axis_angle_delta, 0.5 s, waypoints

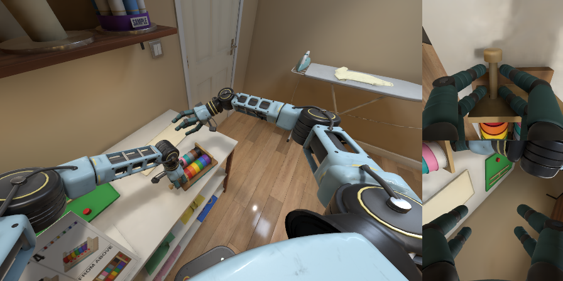R 581 -107 1048, 12 89 -45, -34 46 82, 67, tips 18 -42 131, 19 42 132, -19 41 131, -19 -41 131. L 470 -19 836, 1 0 -100, 95 31 1, 17, tips 19 17 130, 19 -17 131, -19 -17 131, -19 17 130. Base. Camera 127 -35 1449, 61 -28 -74, -41 -91 0

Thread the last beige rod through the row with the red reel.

right position: 0.0 0.0 0.0; gripper: 6.7; thumb: 0.0 0.0 0.0; index: 0.0 0.0 0.0; middle: 0.0 0.0 0.0; ring: 0.0 0.0 0.0
left position: -3.4 5.8 2.2; rotation: 0.14 0.14 0.98 1.7; gripper: 1.8; thumb: 0.0 -0.1 0.0; index: 0.0 0.0 0.0; middle: 0.0 -0.1 0.0; ring: 0.0 0.0 0.0
base: 0.0 0.0 0.0
